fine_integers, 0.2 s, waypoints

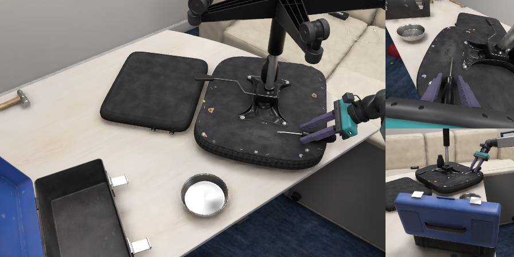R 728 -309 90, 50 53 -68, 73 -69 0, 44. Camera 239 413 1070, 56 -33 -76, -54 -84 -3
72794,-30889,8967,-24067,-10370,-10503,4434

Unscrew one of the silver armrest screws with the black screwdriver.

73302,-30499,8839,-22238,-9599,-12896,4434
